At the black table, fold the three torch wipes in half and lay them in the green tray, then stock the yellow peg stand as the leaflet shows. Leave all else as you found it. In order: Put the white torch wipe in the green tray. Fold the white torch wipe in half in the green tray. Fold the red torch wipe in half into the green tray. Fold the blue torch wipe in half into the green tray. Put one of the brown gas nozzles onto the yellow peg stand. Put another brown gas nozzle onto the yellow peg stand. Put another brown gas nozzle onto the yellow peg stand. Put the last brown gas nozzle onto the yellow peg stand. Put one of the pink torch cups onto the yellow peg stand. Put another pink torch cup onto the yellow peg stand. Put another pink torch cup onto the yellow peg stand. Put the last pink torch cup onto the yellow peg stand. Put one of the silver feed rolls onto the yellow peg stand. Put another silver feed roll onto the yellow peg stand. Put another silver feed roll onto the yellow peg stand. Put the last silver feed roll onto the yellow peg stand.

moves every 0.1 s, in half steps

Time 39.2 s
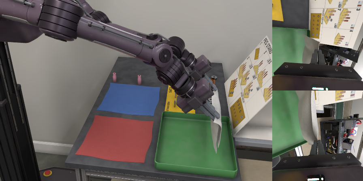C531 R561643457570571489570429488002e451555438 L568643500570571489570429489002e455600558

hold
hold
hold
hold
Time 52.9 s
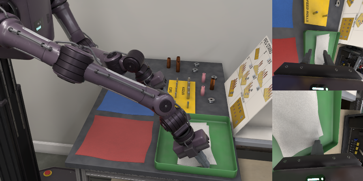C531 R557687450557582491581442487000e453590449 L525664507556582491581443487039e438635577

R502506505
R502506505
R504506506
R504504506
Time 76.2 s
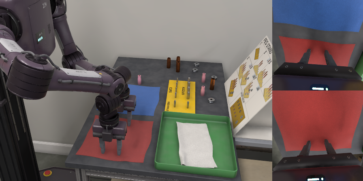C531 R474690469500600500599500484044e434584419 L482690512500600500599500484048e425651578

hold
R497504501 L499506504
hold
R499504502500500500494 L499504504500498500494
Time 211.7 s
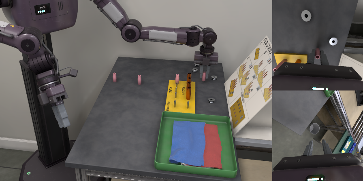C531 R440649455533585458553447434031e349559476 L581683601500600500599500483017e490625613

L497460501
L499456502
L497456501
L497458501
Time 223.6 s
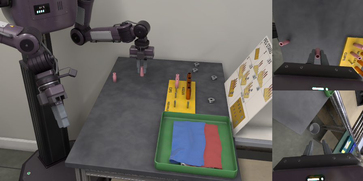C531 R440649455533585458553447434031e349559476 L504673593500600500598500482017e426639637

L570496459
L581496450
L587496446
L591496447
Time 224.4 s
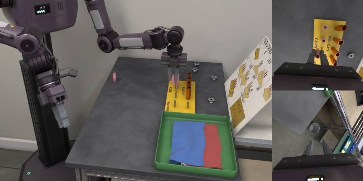C531 R440649455533585458553447434031e349559476 L540672572500600500598500483017e462640615

L532500482
L513500492
L503504499
L497508501
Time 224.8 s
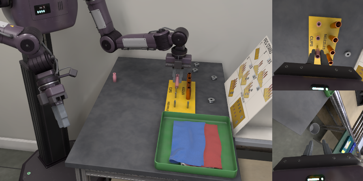C531 R440649455533585458553447434031e349559476 L543673570500600500598500482017e466639613

L497510501
L497508501
hold
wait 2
L499500502
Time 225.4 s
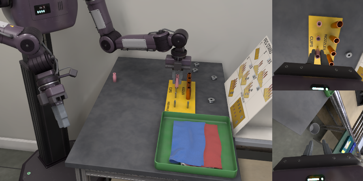C531 R440649455533585458553447434031e349559476 L543674570500600500598500482017e465639613

hold
L497502501
L497506501
L497510501
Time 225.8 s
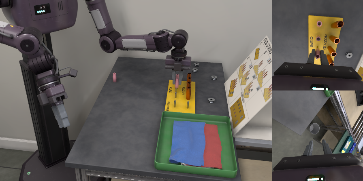C531 R440649455533585458553447434031e349559476 L543676570500600500598500482017e465639612

L497510501
L499510502
L499508502
L499508502
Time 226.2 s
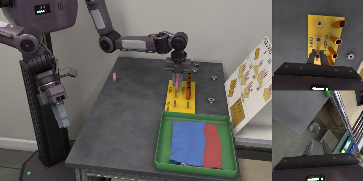C531 R440649455533585458553447434031e349559476 L543678570500600500598500482017e465639612

L497510501
L497510501
L497508501
L499508502
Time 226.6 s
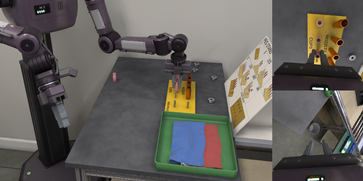C531 R440649455533585458553447434031e349559476 L543680570500600500598500482017e464639612

L499510502
L497510501
L497508501
L499506502
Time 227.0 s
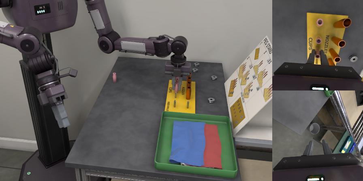C531 R440649455533585458553447434031e349559476 L543682570500600500598500482017e463639612

hold
hold
L497502501500500500516
hold
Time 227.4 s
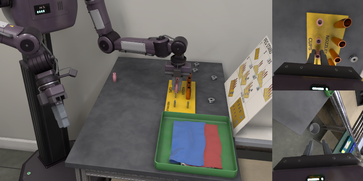C531 R440649455533585458553447434031e349559476 L543683570500600500598500482017e464639612

hold
hold
L500498500
hold
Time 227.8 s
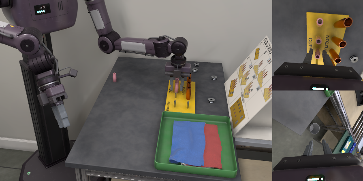C531 R440649455533585458553447434031e349559476 L543683570500600500598500482033e464639612

L499494502
L497488501
L497480501
L499470502
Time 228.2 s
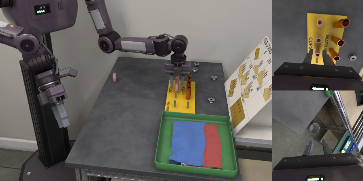C531 R440649455533585458553447434031e349559476 L543680570500600500598500482033e464639612

L499464502
L499462502
L499468502
L497476501
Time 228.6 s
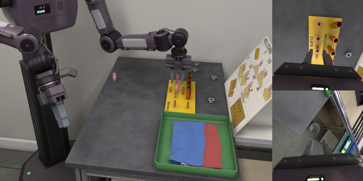C531 R440649455533585458553447434031e349559476 L543673570500600500598500482033e466639613

L497486501
hold
hold
L499498502
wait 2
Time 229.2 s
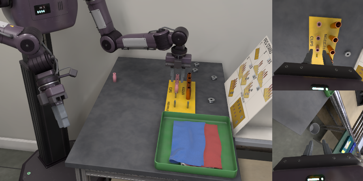C531 R440649455533585458553447434031e349559476 L543672570500600500598500482033e466639613

L490498503
L481500506
L469500508
L461500509500500500503
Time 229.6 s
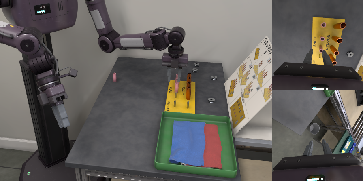C531 R440649455533585458553447434031e349559476 L538672571500600500598500482033e464640615

L454502511
L451504512500500500504
L449504514e461508520
L446504515e458506521
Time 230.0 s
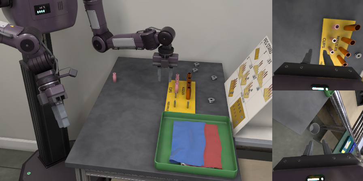C531 R440649455533585458553447434031e349559476 L528673574500600500598500482037e455642620

L442506515e459504526
L438508514e457504531
L433508516e453500536
L428510519e450496540
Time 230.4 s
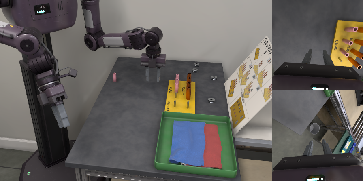C531 R440649455533585458553447434031e349559476 L514675577500600500598500483037e445642628

L421512519e446492545
L419514520e445488548
L416514521e445482553
L416514521e449478554
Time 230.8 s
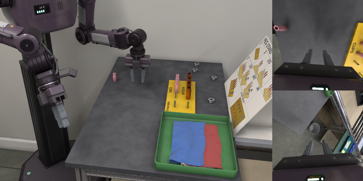C531 R440649455533585458553447434031e349559476 L496678581500600500598500483037e431639639

L421514521e453472554
L423514519e460468554
L429514520e467468552
L438514520500500500503e475470546
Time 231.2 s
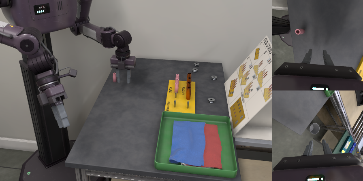C531 R440649455533585458553447434031e349559476 L479681585500600500598500483037e422632652

L449512518e482472540
L456510516
L464508517
L469508521
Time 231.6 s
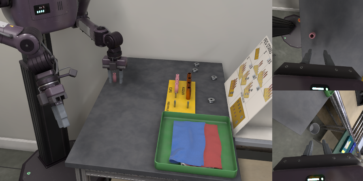C531 R440649455533585458553447434031e349559476 L471684589501600500598499483040e418626661

L475508523
L481506523
L489504524
L496504522
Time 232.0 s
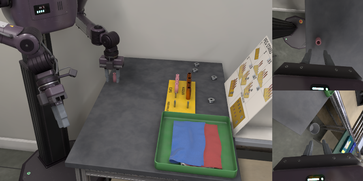C531 R440649455533585458553447434031e349559476 L467685594500600500598500483040e413621664

L501504522
L503504522500500500497
L502502524
L504502525
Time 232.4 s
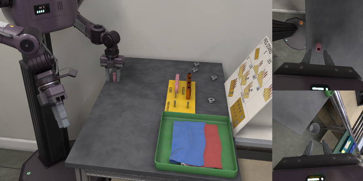C531 R440649455533585458553447434031e349559476 L468686598500600500598500483037e406618662

L504502525
L505500523
L503500520
L501500515
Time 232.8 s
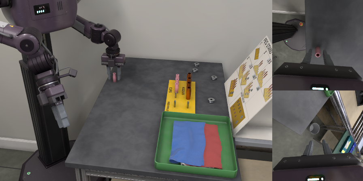C531 R440649455533585458553447434031e349559476 L468686602500600500598500483037e399616657

L500500511
hold
hold
L499500502500500500496
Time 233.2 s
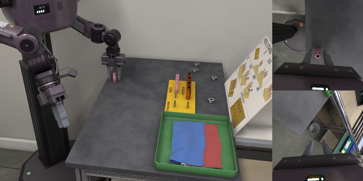C531 R440649455533585458553447434031e349559476 L469686603500600500598500483037e397616656

hold
hold
hold
hold
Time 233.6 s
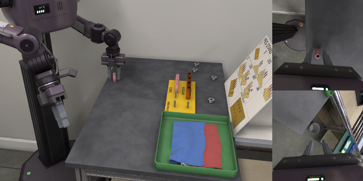C531 R440649455533585458553447434031e349559476 L468686603500600500598500483033e397616656

L499500502500500500496
hold
L499500502500500500496
hold
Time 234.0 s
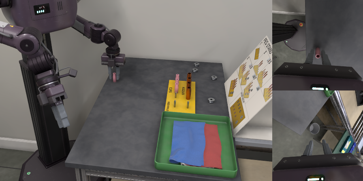C531 R440649455533585458553447434031e349559476 L468686603500600500598500483025e398616656

L501500503500500500496
hold
L499498502500500500496
hold
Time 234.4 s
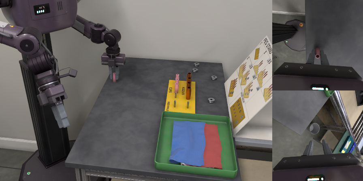C531 R440649455533585458553447434031e349559476 L468686603500600501598500483018e398616657

L499500502500500500496
hold
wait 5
L501500503
hold
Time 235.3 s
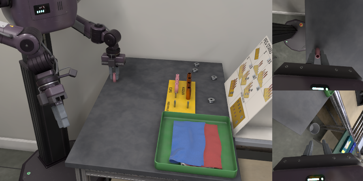C531 R440649455533585458553447434031e349559476 L469686603500600501598500483018e398616657

L501500503
hold
hold
L499498502
L501494503
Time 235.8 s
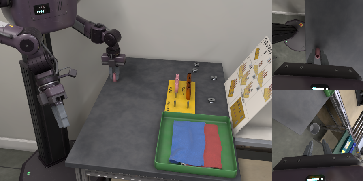C531 R440649455533585458553447434031e349559476 L469686603500600501598500483018e398616657

L501492503
L501490503
L504490499
L508488496
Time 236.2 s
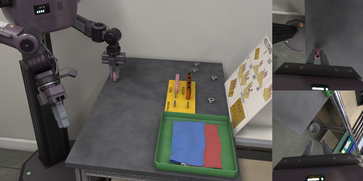C531 R440649455533585458553447434031e349559476 L469684603500600501598500483018e399616657

L519486490
L531486479
L543486469
L555484460
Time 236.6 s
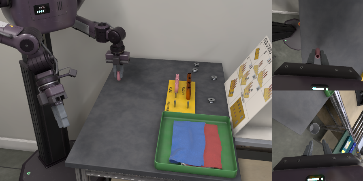C531 R440649455533585458553447434031e349559476 L476681598500600501598500483018e407623656

L563484454
L566484451
L569484450498500499500
L571486449
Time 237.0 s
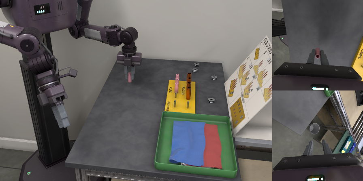C531 R440649455533585458553447434031e349559476 L490678587500600500598500483018e423636646

L568486452
L567486456e566526439
L565488459
L565490461
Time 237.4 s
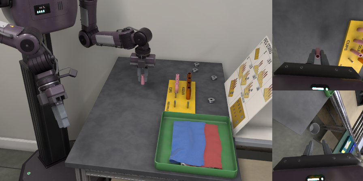C531 R440649455533585458553447434031e349559476 L505675576500600500598500483018e438642633

L567490460
L570488459
L569488461
L568490463
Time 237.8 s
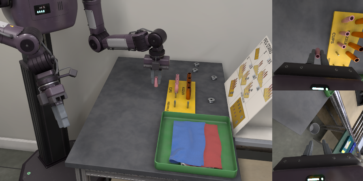C531 R440649455533585458553447434031e349559476 L521673567500600500598500483018e452642621

L564492468
L559492472
L550494479
L543498486
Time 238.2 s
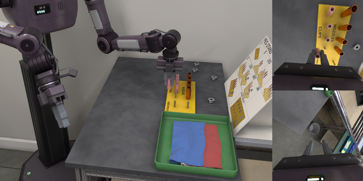C531 R440649455533585458553447434031e349559476 L534672561500600500598500483018e463640612

L538502490
L531504492
L518506496
L506506500
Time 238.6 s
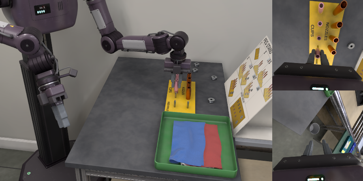C531 R440649455533585458553447434031e349559476 L541673559500600500598500483018e468638608

L502504501
L499504502
L497504501
hold
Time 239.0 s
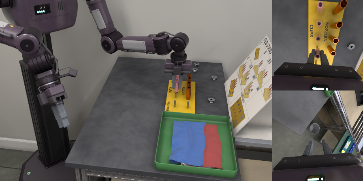C531 R440649455533585458553447434031e349559476 L541674559500600500598500483018e467638608

L497500501
hold
hold
hold
hold
hold
L497498501
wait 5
L497502501
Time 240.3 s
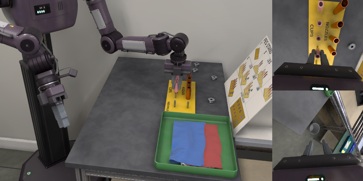C531 R440649455533585458553447434031e349559476 L541675558500600500598500483018e467638608

L497506501
L499510502
L499510502
L499510502
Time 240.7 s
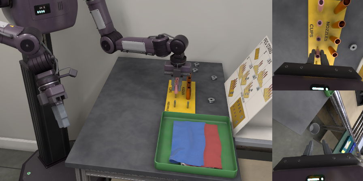C531 R440649455533585458553447434031e349559476 L541677558500600500598500483018e467638608

L497508501
L497508501
L497510501
L499510502
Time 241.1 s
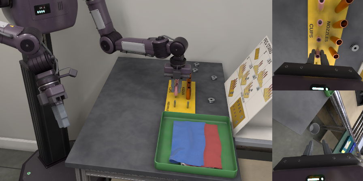C531 R440649455533585458553447434031e349559476 L541679558500600500598500483018e466638608

L499510502
L497508501
L497508501
L499510502
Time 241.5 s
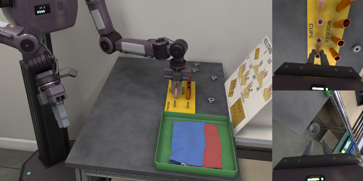C531 R440649455533585458553447434031e349559476 L541682558500600500598500483018e466638608

L499510502
L497506501
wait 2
L499500502500500500515
hold
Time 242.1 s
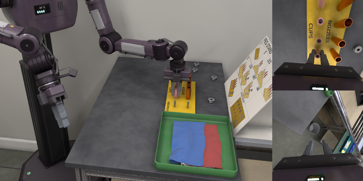C531 R440649455533585458553447434031e349559476 L541683558500600500598500483018e465638608

hold
hold
hold
hold
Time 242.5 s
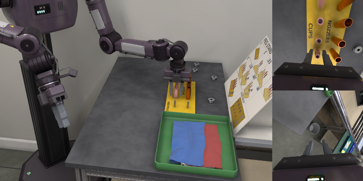C531 R440649455533585458553447434031e349559476 L541683558500600500598500483033e466638608

L497494503
L497486501
L499474502
L499462502
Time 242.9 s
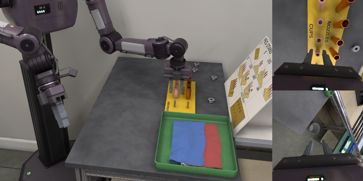C531 R440649455533585458553447434031e349559476 L541679559500600500598500483033e466638608

L499454502
L500452500
L500458500
L497470501
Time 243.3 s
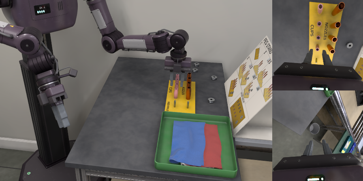C531 R440649455533585458553447434031e349559476 L541670558501600500598499483033e468637608

L497482501
hold
L499496502
hold
hold
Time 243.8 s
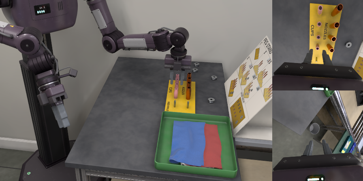C531 R440649455533585458553447434031e349559476 L541669558500600500598500483033e469637608

L510500501
L523500500499500502504
L541498498
L554498496500500500506
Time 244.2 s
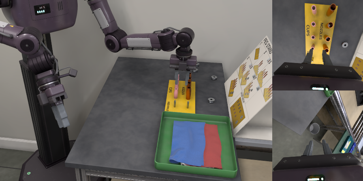C531 R440649455533585458553447434031e349559476 L546669558499600500598501483033e473635605

L561498496
L561498496500500500506
L559498495
L559498495
